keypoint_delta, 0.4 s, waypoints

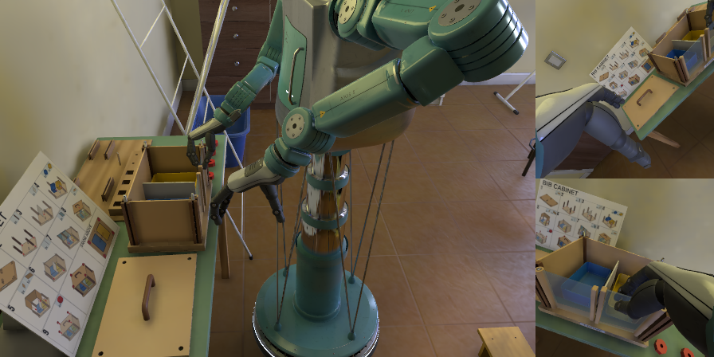R -195 706 1087, -5 90 -42, -100 -1 9, 0, tips 14 39 124, 24 50 125, 7 53 125. L -37 555 673, 0 100 -1, 100 0 -6, 96, tips 15 12 123, 21 -106 124, 4 -106 125. Base. Camera 1597, 0 57 82, 100 1 0

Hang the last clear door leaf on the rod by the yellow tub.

R499510500501499499501499499t501509497i499495498m499497498 B501500500
